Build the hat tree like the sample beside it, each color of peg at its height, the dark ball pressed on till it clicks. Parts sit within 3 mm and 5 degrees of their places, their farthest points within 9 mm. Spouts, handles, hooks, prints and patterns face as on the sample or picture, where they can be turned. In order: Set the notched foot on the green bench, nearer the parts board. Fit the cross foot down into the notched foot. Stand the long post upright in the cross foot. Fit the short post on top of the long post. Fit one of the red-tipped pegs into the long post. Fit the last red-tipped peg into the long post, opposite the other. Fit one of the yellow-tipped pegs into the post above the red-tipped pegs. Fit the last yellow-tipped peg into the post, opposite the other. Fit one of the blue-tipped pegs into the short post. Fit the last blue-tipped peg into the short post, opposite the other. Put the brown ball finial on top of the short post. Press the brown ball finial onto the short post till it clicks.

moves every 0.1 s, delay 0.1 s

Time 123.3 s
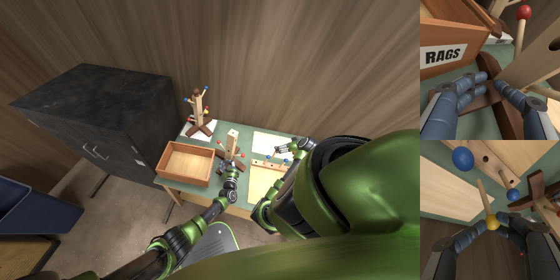C553 R602675372457583536417480448012t500488643i512517646m488515645e560656281 L525705359477540589579455541010t500514645i512487647m488487647e468652249

R470497545484493517500
R465497539484493517500
R462497535484493517500 Lm500486504
R460497532483493517500
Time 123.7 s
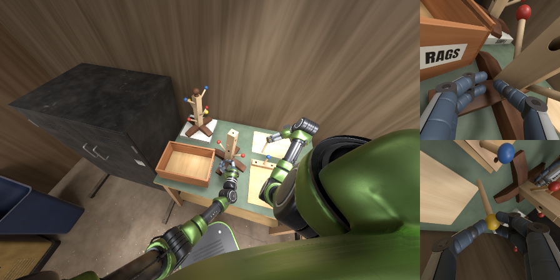C553 R591674385438577516429454448012t500488643i512517646m488515645e568649298 L525705359477540589579455541010t500514645i512487647m488487647e468652249

R459497530483494516500
R457496529483494516500
R457495528483494516500
R456495526482494516500
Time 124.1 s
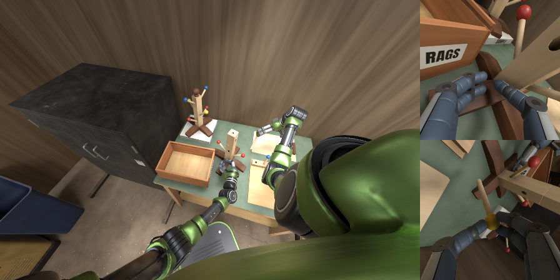C553 R576672395424564497444431455012t500488643i512517646m488515645e571641313 L525705359477540589579455541010t500514645i512487647m488487647e468652249

R457495523482494516500
R458495520482495515500
R463497514484496514500
R469499508486497512500
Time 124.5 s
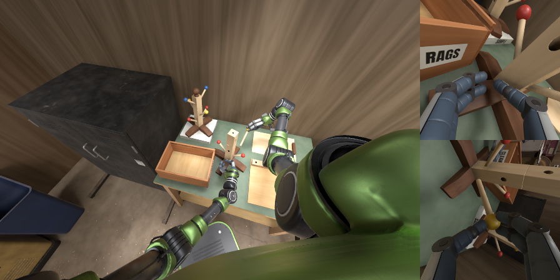C553 R562670402414547479461414468012t500488643i512517646m488515645e572629328 L525705359477540589579455541010t500514645i512487647m488487647e468652249

R477502503490498509500
R486503500494499505500
R493503498
R497501499499500501500
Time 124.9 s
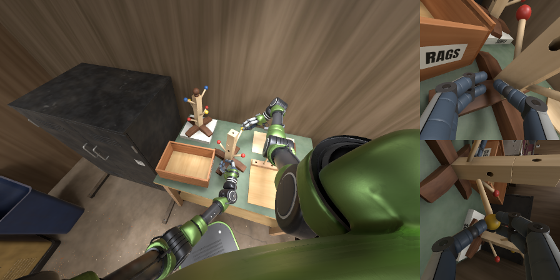C553 R556671403411537474469408476012t500488643i512517646m488515645e571624332 L525705359477540589579455541010t500514645i512487647m488487647e468652249

hold
Lm500486503
hold
R500500499
hold
R501499500t500518492i500480491m500483493
R501497502499500500500
